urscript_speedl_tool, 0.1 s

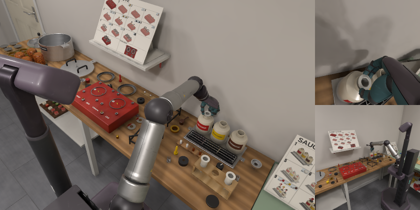R 319 797 881, 0 100 0, 100 0 9, 33, tips 16 22 124, 24 69 125, 6 69 125, -10 43 56, -22 42 51. Base. Camera 942, 3 65 76, 100 -5 0

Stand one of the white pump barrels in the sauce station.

speedl(in_tool([0.000, 0.000, 0.000, 0.00, 0.00, 0.00]), a=5)
rq_move(208)
set_thumb([0.000, 0.000, 0.000])
set_index([0.000, 0.000, 0.000])
set_middle([0.000, 0.000, 0.000])
set_ring([0.000, 0.000, 0.000])
set_little([0.000, 0.000, 0.000])
set_base([0.000, 0.000, 0.00])
